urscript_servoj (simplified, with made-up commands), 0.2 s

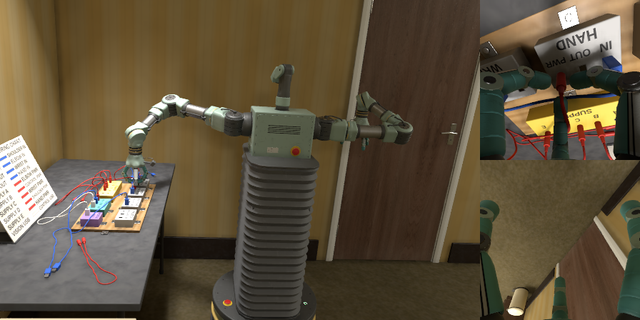R joints 97 100 -68 128 -133 149 150, 231 -474 274, 0 0 -100, 100 0 0, 142, tips 0 -82 147, 71 41 147, -71 41 147. L joints 103 51 104 102 -72 -77 -119, 35 666 73, 0 0 -100, -98 -19 0, 26, tips 0 21 132, 17 -10 133, -19 -10 132. Torso joints 312. Base. Camera -1728 362 719, 96 -10 -27, -8 -99 7
right: servoj([1.6944, 1.7531, -1.1873, 2.2426, -2.3240, 2.6036, 2.6232])
right: rq_move(0)
right: set_thumb([0.000, -0.082, 0.147])
right: set_index([0.071, 0.041, 0.147])
right: set_middle([-0.071, 0.041, 0.147])
left: servoj([1.7981, 0.8979, 1.8134, 1.7814, -1.2502, -1.3365, -2.0831])
left: rq_move(209)
left: set_thumb([0.000, 0.021, 0.132])
left: set_index([0.017, -0.010, 0.133])
left: set_middle([-0.019, -0.010, 0.132])
set_torso([0.312])
set_base([0.000, 0.000, 0.0000])

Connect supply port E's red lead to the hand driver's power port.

left: servoj([1.7990, 0.8991, 1.8134, 1.7811, -1.2488, -1.3368, -2.0842])
left: rq_move(208)
left: set_thumb([0.000, 0.020, 0.132])
left: set_index([0.018, -0.011, 0.133])
left: set_middle([-0.020, -0.011, 0.133])
